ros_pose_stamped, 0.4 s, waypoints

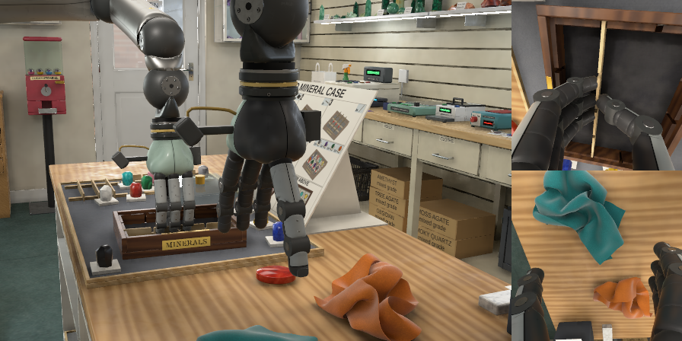R 464 -444 147, 1 -1 -100, 0 100 -1, 126, tips 0 -75 145, 23 74 147, 0 74 147, -23 74 147. L 460 -46 43, -1 -14 -99, 7 99 -14, 0, tips 0 8 144, 23 -6 146, 0 -6 146, -23 -6 146. Base. Camera 230 -982 345, 37 90 -21, 93 -38 1
right_pose: {position: {x: 0.4643, y: -0.4443, z: 0.1474}, orientation: {x: 0.000, y: 1.000, z: -0.003, w: 0.003}}
right_gripper: {position: 0.1261}
right_thumb: {thumb_x: 0.0000, thumb_y: -0.0753, thumb_z: 0.1451}
right_index: {index_x: 0.0230, index_y: 0.0737, index_z: 0.1467}
right_middle: {middle_x: 0.0000, middle_y: 0.0737, middle_z: 0.1467}
right_ring: {ring_x: -0.0230, ring_y: 0.0737, ring_z: 0.1467}
left_pose: {position: {x: 0.4598, y: -0.0457, z: 0.0431}, orientation: {x: -0.034, y: -0.997, z: 0.070, w: 0.001}}
left_gripper: {position: 0.0000}
left_thumb: {thumb_x: 0.0000, thumb_y: 0.0081, thumb_z: 0.1437}
left_index: {index_x: 0.0230, index_y: -0.0063, index_z: 0.1459}
left_middle: {middle_x: 0.0000, middle_y: -0.0060, middle_z: 0.1465}
left_ring: {ring_x: -0.0230, ring_y: -0.0061, ring_z: 0.1462}
base: {forward: 0.0000, left: 0.0000, turn_left: 0.000}

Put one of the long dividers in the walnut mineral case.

right_pose: {position: {x: 0.4641, y: -0.4442, z: 0.1475}, orientation: {x: 0.000, y: 1.000, z: -0.003, w: 0.003}}
right_index: {index_x: 0.0230, index_y: 0.0736, index_z: 0.1468}
right_middle: {middle_x: 0.0000, middle_y: 0.0736, middle_z: 0.1468}
right_ring: {ring_x: -0.0230, ring_y: 0.0736, ring_z: 0.1468}
left_pose: {position: {x: 0.4595, y: -0.0451, z: 0.0409}, orientation: {x: -0.034, y: -0.997, z: 0.070, w: 0.001}}
left_thumb: {thumb_x: 0.0000, thumb_y: 0.0051, thumb_z: 0.1422}
left_index: {index_x: 0.0230, index_y: -0.0048, index_z: 0.1450}
left_middle: {middle_x: 0.0000, middle_y: -0.0036, middle_z: 0.1459}
left_ring: {ring_x: -0.0230, ring_y: -0.0047, ring_z: 0.1451}
base: {forward: 0.0001, left: -0.0001, turn_left: 0.000}
